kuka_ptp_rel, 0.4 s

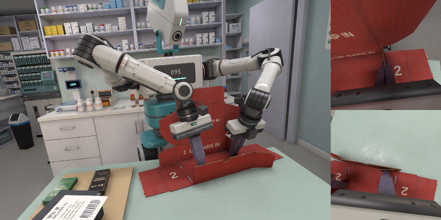R joints 114 22 -125 107 -85 50 81, 465 -56 904, 20 13 -97, 0 -99 -14, 0. L joints 98 24 -116 86 -59 84 -129, 389 126 879, -44 1 -90, 3 100 0, 2. Torso joints 364. Base. Camera 938 -318 1242, -92 29 -24, 32 94 -9

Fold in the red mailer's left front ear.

R: PTP_REL {A1 -0.11, A2 15.81, A3 4.74, A4 1.22, A5 16.55, A6 6.31, A7 -20.49}
L: PTP_REL {A1 -0.03, A2 0.16, A3 -0.01, A4 0.01, A5 -0.02, A6 -0.02, A7 -0.16}
L: GRIP(1.1)
